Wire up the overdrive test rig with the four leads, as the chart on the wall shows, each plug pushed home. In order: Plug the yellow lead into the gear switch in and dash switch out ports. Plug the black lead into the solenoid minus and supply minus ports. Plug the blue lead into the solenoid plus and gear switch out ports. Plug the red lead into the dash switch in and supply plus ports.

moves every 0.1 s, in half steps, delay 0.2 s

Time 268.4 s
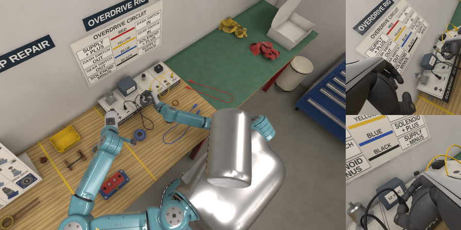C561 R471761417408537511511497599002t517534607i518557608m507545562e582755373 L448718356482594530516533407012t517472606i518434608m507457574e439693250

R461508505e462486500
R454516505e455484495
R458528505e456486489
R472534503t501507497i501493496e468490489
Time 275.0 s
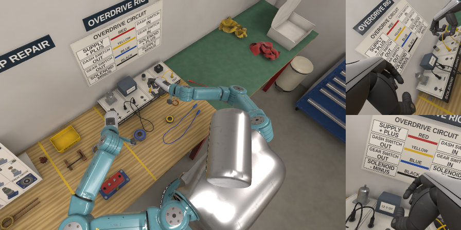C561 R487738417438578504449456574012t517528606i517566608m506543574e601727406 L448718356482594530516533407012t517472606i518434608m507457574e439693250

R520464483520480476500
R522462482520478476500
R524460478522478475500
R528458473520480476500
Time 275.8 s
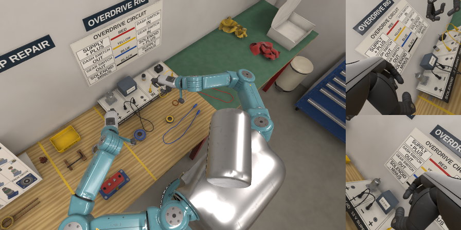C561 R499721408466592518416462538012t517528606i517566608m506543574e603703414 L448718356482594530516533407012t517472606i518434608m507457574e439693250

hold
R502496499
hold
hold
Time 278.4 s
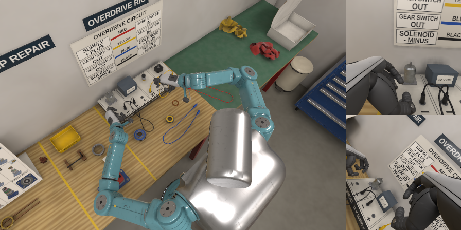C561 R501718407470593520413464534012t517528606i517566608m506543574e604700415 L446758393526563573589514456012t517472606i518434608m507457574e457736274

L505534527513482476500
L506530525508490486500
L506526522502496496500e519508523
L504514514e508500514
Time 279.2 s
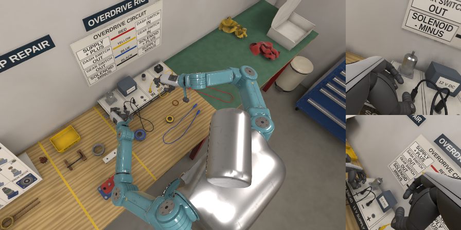C561 R501718407470593520413464534012t517528606i517566608m506543574e604700415 L447768401526550582595500470012t517472606i518434608m507457574e466743282

L500502504
L502506508
L505510516
L507512524
L508512525
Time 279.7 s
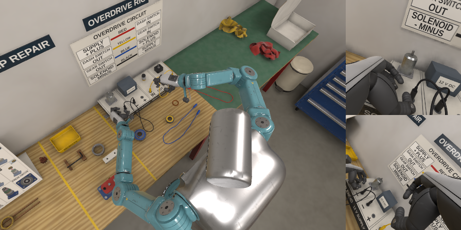C561 R501718407470593520413464534012t517528606i517566608m506543574e604700415 L448768402526551582595500470012t517472606i518434608m507457574e467743283

L507510524
L506508517
L503506512
L502504508
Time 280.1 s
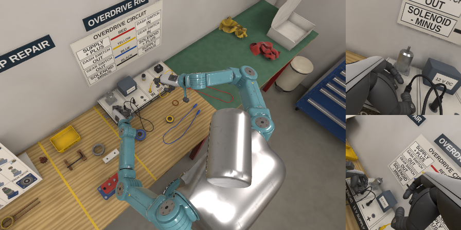C561 R501718407470593520413464534012t517528606i517566608m506543574e604700415 L449771407526550582595500470012t517472606i518434608m507457574e470743288

L501500506
hold
hold
Lt500497500i500503500
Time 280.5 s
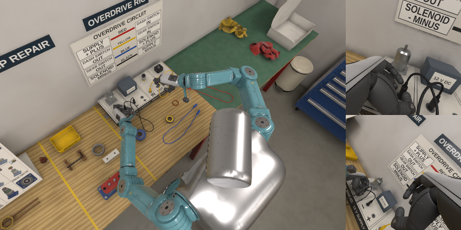C561 R501718407470593520413464534012t517528606i517566608m506543574e604700415 L450772409526550582595500470012t517472606i518434608m507457574e471743291

Lt500495500i500505500
hold
Li500505500
Li500505500
Lt500498500i500505500
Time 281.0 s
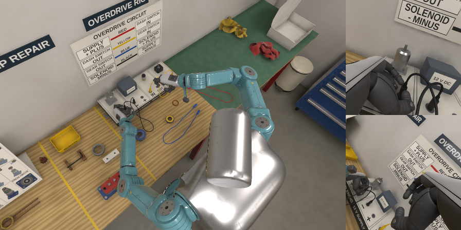C561 R501718407470593520413464534012t517528606i517566608m506543574e604700415 L450772409526550582595500470006t517468606i518438608m507457574e471743291

Lt500503500i500505500
Lt501499499i501502499
Lt501493496i501506496m500500497
Lt501487493i502510493
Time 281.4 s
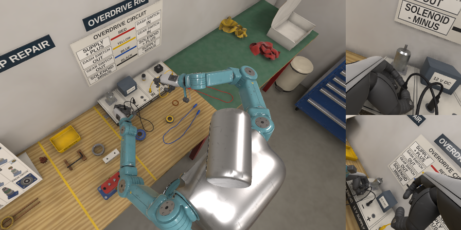C561 R501718407470593520413464534012t517528606i517566608m506543574e604700415 L450772409526550582595500470003t517468607i518442608m507457574e471743291

Lt501487493i502511493m500500497
Lt502486493i503513492m500500497
Lm500500497
Lm500500497
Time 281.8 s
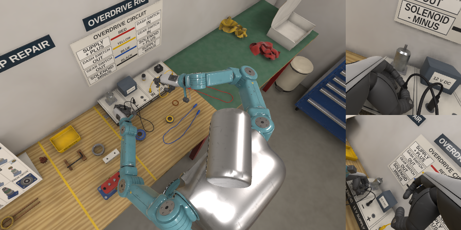C561 R501718407470593520413464534012t517528606i517566608m506543574e604700415 L450772409526551582595500470001t518466606i518443608m507456571e472743291

Lm500500497
hold
L500504500501500502500t502481489i504518488m500500497
L502508499502500503500t502480488i504519487m500500497
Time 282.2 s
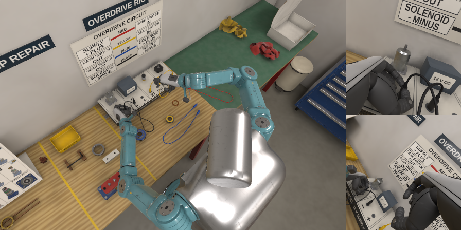C561 R501718407470593520413464534012t517528606i517566608m506543574e604700415 L450772409526550582595500470001t518466606i518443608m507456568e472743291

L501512497501500506500t502479487i504520486
L502516496501500506500i504520486m500499498
L502520496500498507500
L500524496500498507500
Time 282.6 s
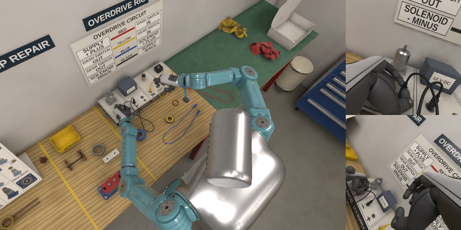C561 R501718407470593520413464534012t517528606i517566608m506543574e604700415 L450772409525550583595503470001t518465606i519443608m507456564e473744290

L499528494500500507500
L499532494499500506500
L500534493498498504500
hold
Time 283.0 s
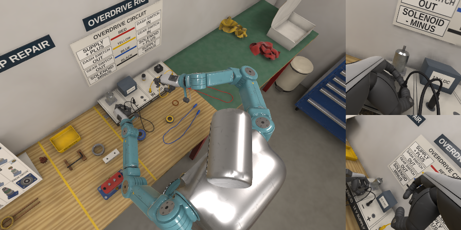C561 R502718407469593520413464534012t517528606i517566608m506543574e604700415 L450772409522549584595510470000t520464605i519443608m507455563e475746291

hold
hold
L499524494497500499500
L498518497500500500500
L499510498
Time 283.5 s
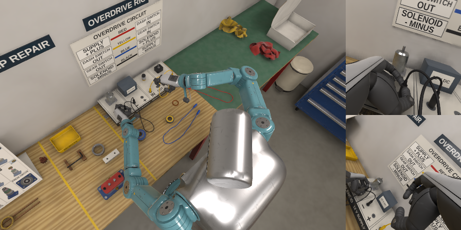C561 R502718407469593520413464534012t517528606i517566608m506543574e604700415 L450773409521549585595511470000t521464605i519443608m507455563e476746290

L497504499t500485492i503516490e494496499
L497502499t500495497i501506497
Lt501500500i501500500
Lt500501500i500499500
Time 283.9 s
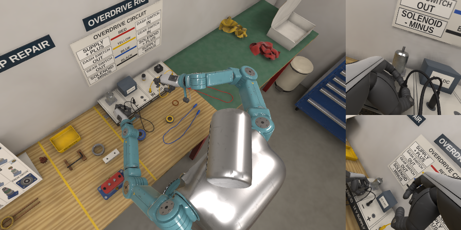C561 R501718407470593520413464534012t517528606i517566608m506543574e604700415 L450772409521549585595512470000t520465605i519443608m507455563e475746290

Lt500502500i500498500
Lt500503501i500498500
Lt499506500i499493500m500500502
Lt498508501i499493499m500501506
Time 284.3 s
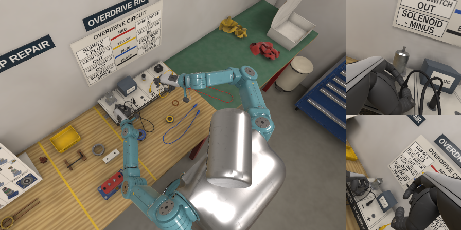C561 R501718407470593520413464534012t517528606i517566608m506543574e604700415 L450773409521549585595512470004t521467606i519440608m507455563e475746290

Lt497504500
Li499498500m500500506
Lt498499500m500500506
hold
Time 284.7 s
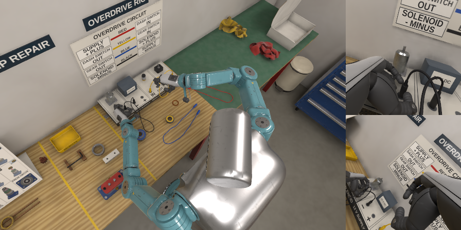C561 R501718407470593520413464534012t517528606i517566608m506543574e604700415 L450773409521549585595511470013t518473606i518434607m507456569e475746290

hold
hold
L500498500
L501496497
L498494492
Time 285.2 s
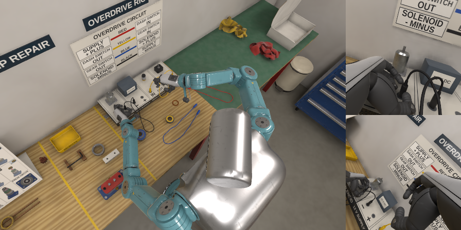C561 R501718407470593520413464534012t517528606i517566608m506543574e604700415 L450773409521549585595511470013t517473606i517433608m507456574e475746290

L495488480
L492476467498500501500
L490458450494504509500
L492440437489508516500
